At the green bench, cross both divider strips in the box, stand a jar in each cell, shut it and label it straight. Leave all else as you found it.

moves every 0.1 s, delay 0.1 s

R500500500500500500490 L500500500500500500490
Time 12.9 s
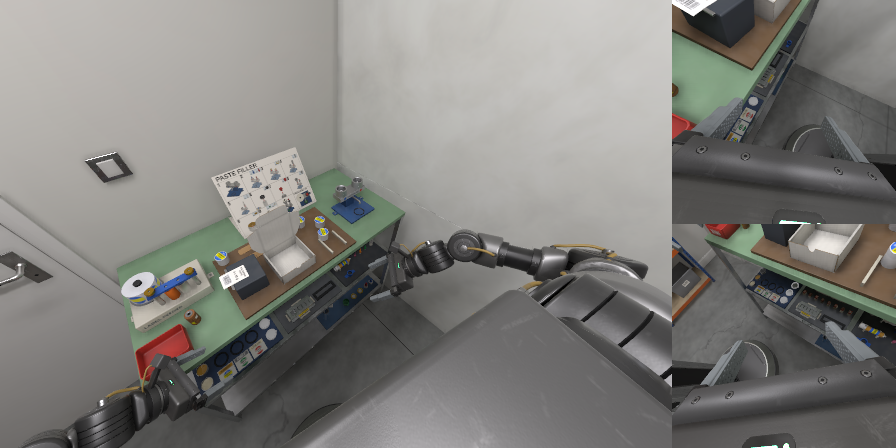C545 R526660344426568503507502600110e626594307 L418671290544567560582498443110e367613190

R500494501500501498500 L500489501499498501500
R500486502499504494479 L499472503496496502479
R498480504499505492500 L499458507494494503500
R496479506499506491488 L499452512492492504488
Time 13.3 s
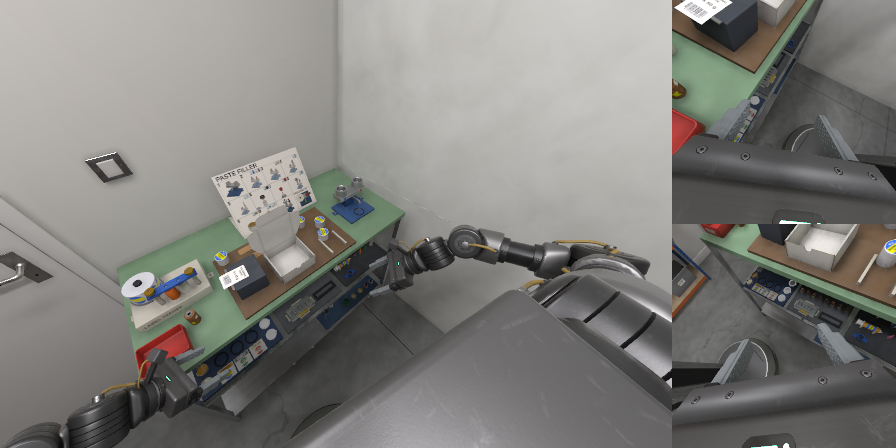C545 R526657345430571505510503599089e626592309 L418663291540570560584497446089e365611191

R493479510499506490500 L500452519492492504500
R491480513499506490490 L500455525492492504490
R488481516499506491500 L501457531492492505500
R487482517499505491492 L501460535493493505492e492457582
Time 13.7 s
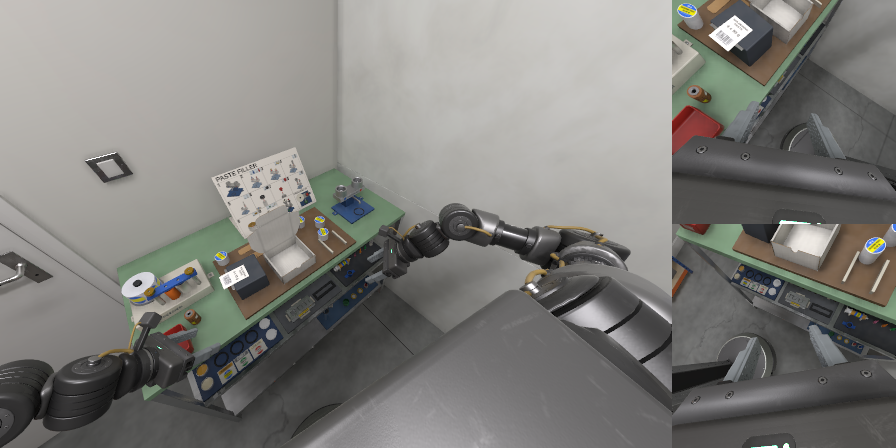C545 R523648349441580510519502598068e622591317 L418644299529578556590497457068e359604211

R486483518499505491500 L502462538493493504500e495443580
R485485518499505491500e466497534 L502466539493493504500e499436571
R485487517499505493500e469490532 L502470538493494503500e506440561
R487489516499504494500e474487527 L502475536494495503500e509446549
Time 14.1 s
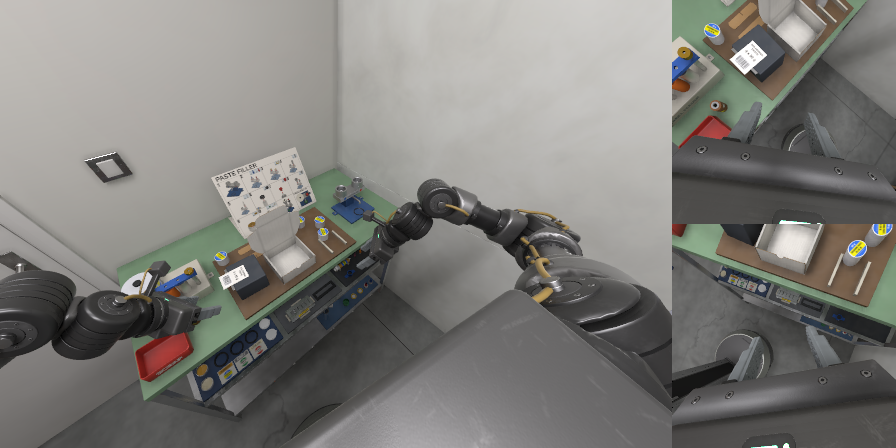C545 R517641357453587513528500596060e606590332 L419628316518585550595499467060e358577248

R491493510499502496500e482491518 L502483525496496502500e509463531
R496496504e491495508 Le504482514
Re498499502
hold
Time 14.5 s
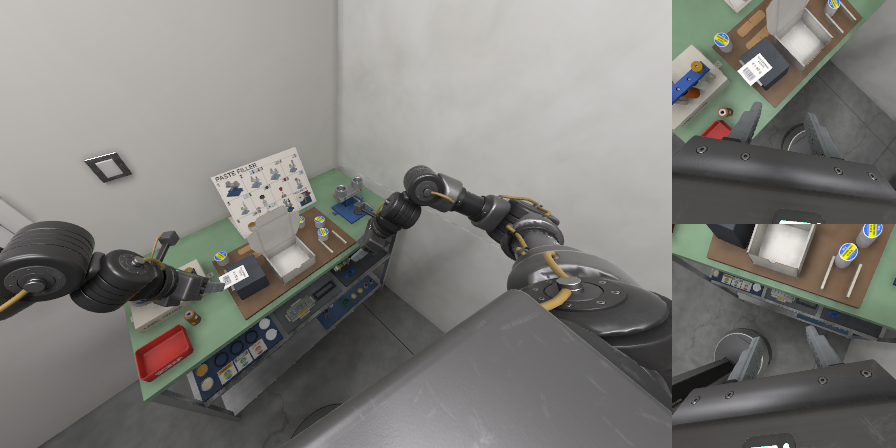C545 R514639360457589513529500596060e601588336 L420624323515587547596500471060e360567255

hold
hold
L500500501
R500501501 L500500502
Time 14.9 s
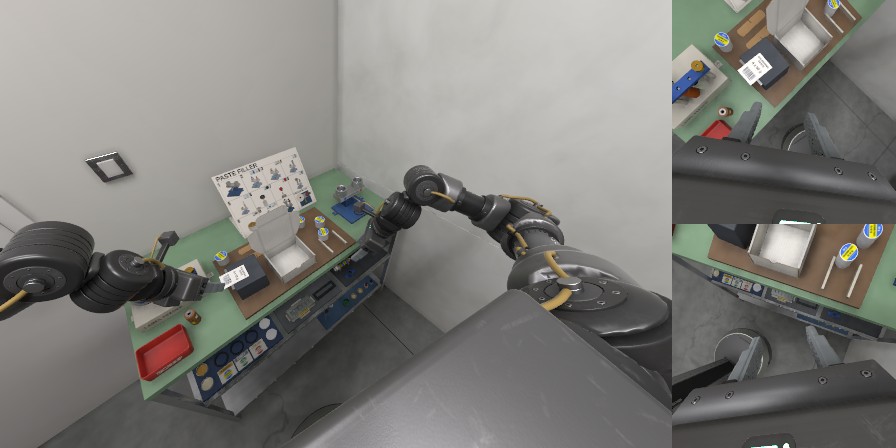C545 R514639360457589513529500596060e602588337 L420623323515587548596500471060e360567256

R500501500 L500501501
hold
hold
R500500500
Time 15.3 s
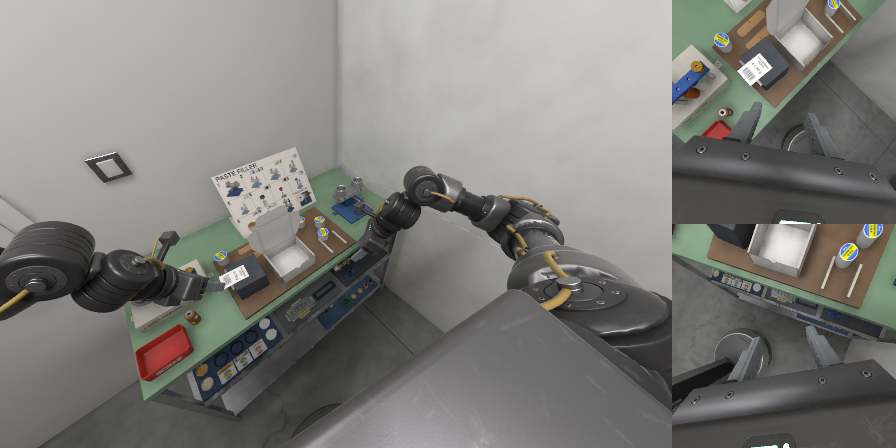C545 R514639360456589513529500596060e601588337 L420624323515587548596500471060e360568256

hold
B500500499
B501500490
B502500475
R501500500 L501499501 B504500458
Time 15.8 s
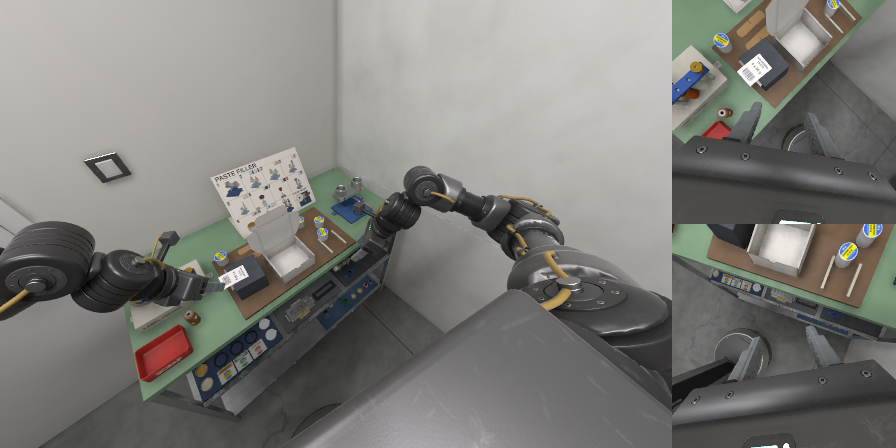C545 R514639360457589513529500596060e602588337 L420624323515587548596500471060e360568256

L503499502 B505500445
R503501501 B506500436
R503500501 B506500431
L501500500 B506500431
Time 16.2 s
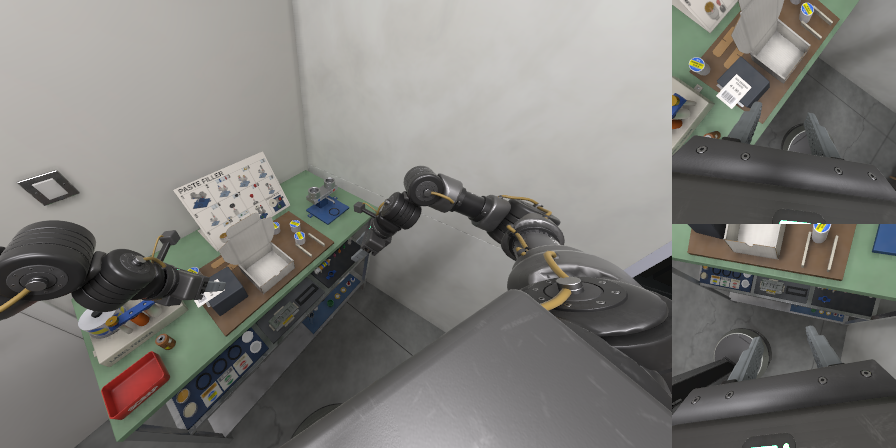C545 R515640360457589513529500596060e605588334 L420624323515587548596500471060e361568260

L500500499 B506500435
B505500443
R499500499 B504500457
L498500499 B502500472
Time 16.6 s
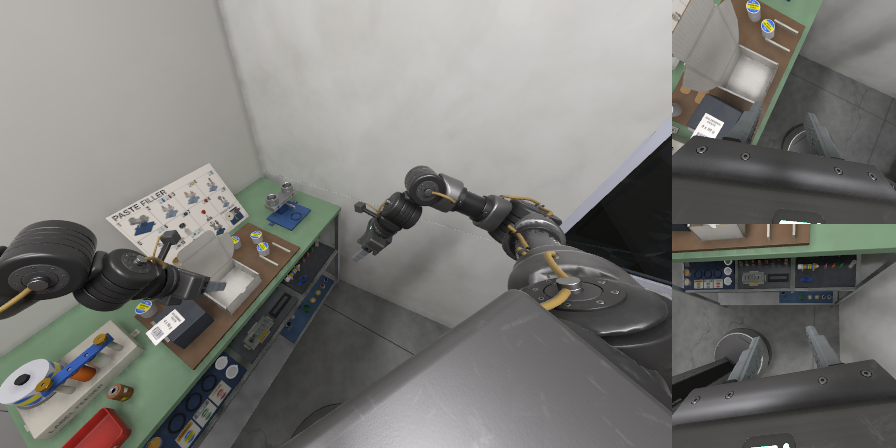C545 R515639360456589513529500596060e602588337 L420624323515587548596500471060e360568256

R498500499 B502500489
R497499499 L497500497 B507500498
L498500498 B519500502
B532500501
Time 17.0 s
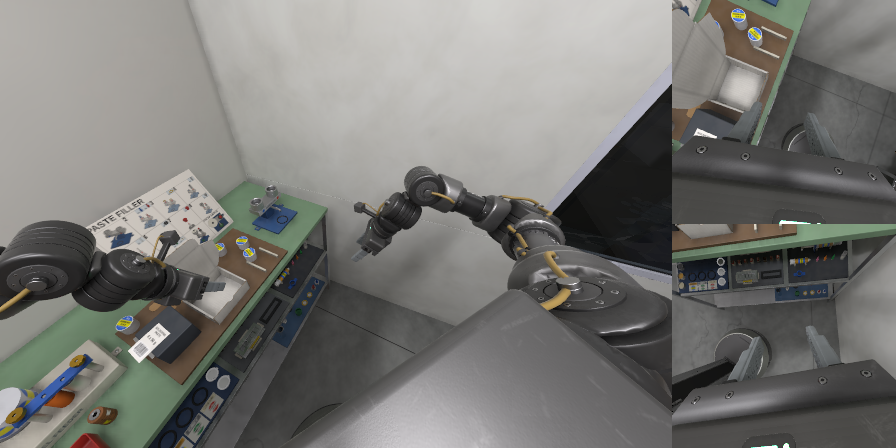C545 R514639360456589513529500596060e601588337 L419623323514587548596500471060e359568257

B544500500
B553500499
B559500498
B562500498
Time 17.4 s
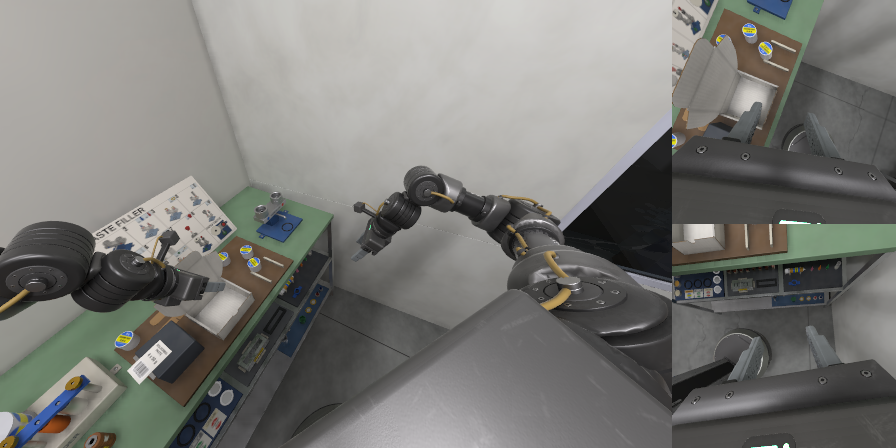C545 R514639360456589513529500596060e601588337 L420624323515587548596500471060e360568256

B562500499
B560500500
B553500500
B545500499
